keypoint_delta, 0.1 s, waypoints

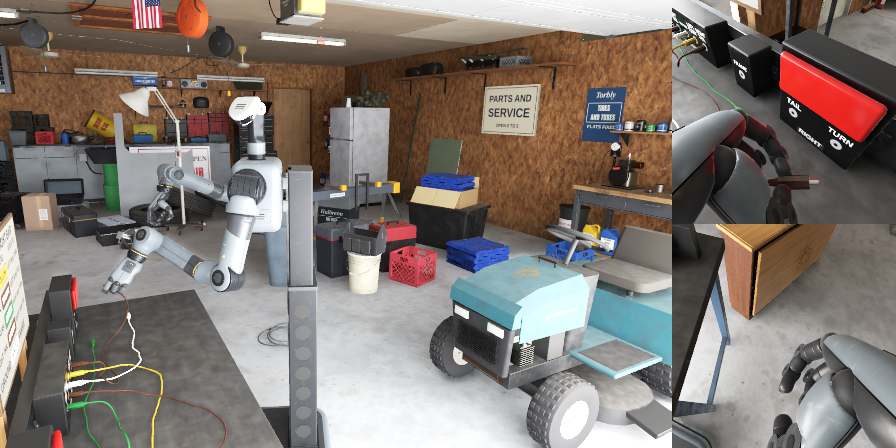R -733 471 1925, 43 89 -17, -90 43 -7, 11, tips 17 27 107, 26 65 109, 6 44 75, -13 40 67. L -778 612 1507, -54 81 24, 3 -27 96, 0, tips 16 -34 108, 25 -56 109, 6 -45 64, -14 -42 57. Base. Camera 1597, 0 24 97, 100 -1 0

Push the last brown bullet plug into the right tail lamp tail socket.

R499500500500500499500500499t499500500m500500500r500500500 L516507491483494482493498474t503493497i500506497m500500500r500500500 B500500499
